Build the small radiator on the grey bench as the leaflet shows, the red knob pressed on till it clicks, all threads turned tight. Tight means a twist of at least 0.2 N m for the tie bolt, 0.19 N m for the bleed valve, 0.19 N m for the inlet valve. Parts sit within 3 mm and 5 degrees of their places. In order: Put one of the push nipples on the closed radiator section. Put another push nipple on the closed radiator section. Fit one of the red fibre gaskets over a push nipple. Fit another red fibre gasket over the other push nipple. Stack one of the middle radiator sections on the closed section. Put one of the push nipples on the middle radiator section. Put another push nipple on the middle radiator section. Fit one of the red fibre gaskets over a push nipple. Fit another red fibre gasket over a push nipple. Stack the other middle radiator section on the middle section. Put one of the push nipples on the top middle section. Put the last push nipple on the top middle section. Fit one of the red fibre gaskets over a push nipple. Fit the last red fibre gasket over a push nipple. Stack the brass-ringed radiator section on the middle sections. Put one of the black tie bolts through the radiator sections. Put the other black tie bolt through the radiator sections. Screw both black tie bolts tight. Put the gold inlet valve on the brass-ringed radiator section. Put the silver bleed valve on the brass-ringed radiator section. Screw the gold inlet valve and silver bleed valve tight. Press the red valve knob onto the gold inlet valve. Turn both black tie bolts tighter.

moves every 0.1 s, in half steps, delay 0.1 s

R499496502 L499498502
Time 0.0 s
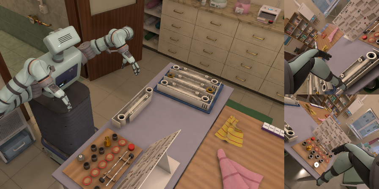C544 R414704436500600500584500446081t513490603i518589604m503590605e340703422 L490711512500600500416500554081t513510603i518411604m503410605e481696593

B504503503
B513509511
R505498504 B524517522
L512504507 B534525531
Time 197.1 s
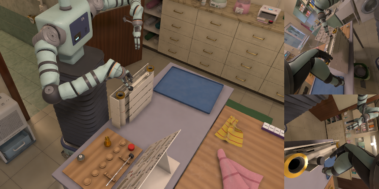C544 R492712484543590491522500598023t513515605i513564606m505537562e406687435 L497703570500600500483500599067t513501604i518421606m503422606e484666664

R503512463509534503500
R501518467509534503500
R502522465508536503500
R502526460508536503500
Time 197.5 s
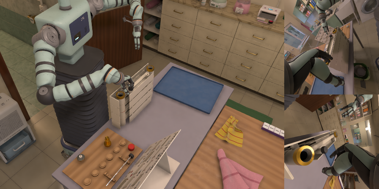C544 R492715474538592487546494589023t513515605i513564606m505537562e400688434 L497703569500600500483500599067t513501604i518421606m503422606e484666665

R503528456509536503500
R502530454509534503500
R503532450507534505500
R503532450507536505500
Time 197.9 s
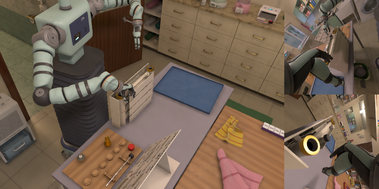C544 R493722464531594484568490572023t513515605i513564606m505537562e395691434 L497703569500600500483500599067t513501604i518421606m503422606e484666664

R502534452508536503500
R502534452508534503500
R503534450508534503500
R503532450508536503500
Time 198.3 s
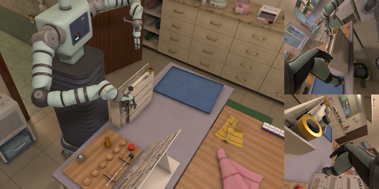C544 R494730453523596483586488550023t513515605i513564606m505537562e393694436 L497703569500600500483500599067t513501604i518421606m503422606e484666664

R503532450509536503500
R503532450508536503500
R504532453508536503500
R503532456508534503500
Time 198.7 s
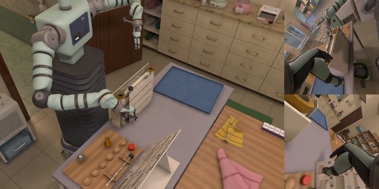C544 R495738441516598485596488524023t513515605i513564606m505537562e393698437 L497703569500600500483500599067t513501604i518421606m503422606e484666664

R502530460507534505500
R501528462507536505500
R503530463508536503500
R502536458508536503500
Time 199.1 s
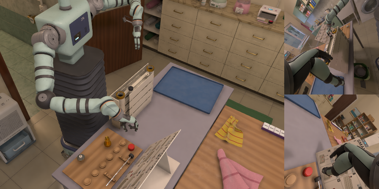C544 R495746432509599488599491496023t513515605i513564606m505537562e395701440 L497703569500600500483500599067t513501604i518421606m503422606e484666664

R503542456508534503500
R504546461508534503500
R502548465508536503500
R500548470508536503500
